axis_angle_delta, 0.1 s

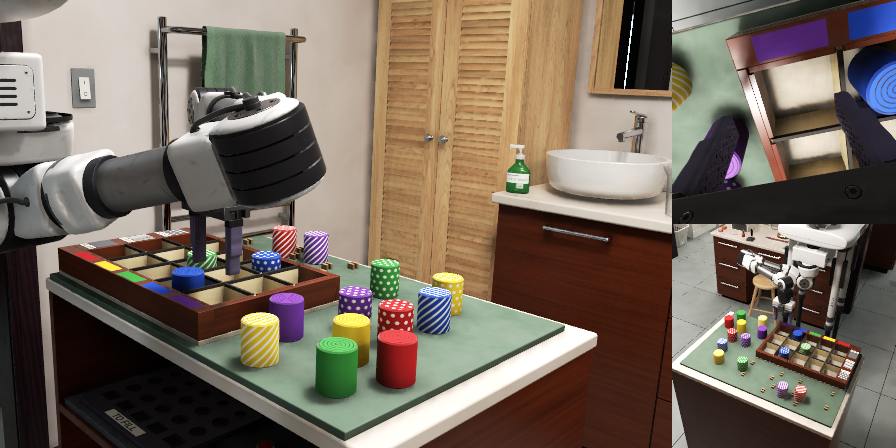R 519 -8 124, 0 1 -100, 0 100 1, 76. Base. Camera -63 -834 405, 70 69 -22, 71 -71 3

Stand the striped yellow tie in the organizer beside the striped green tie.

position: -1.0 -5.3 0.0; rotation: -0.94 0.34 0.10 0.2
base: 0.0 0.0 0.0
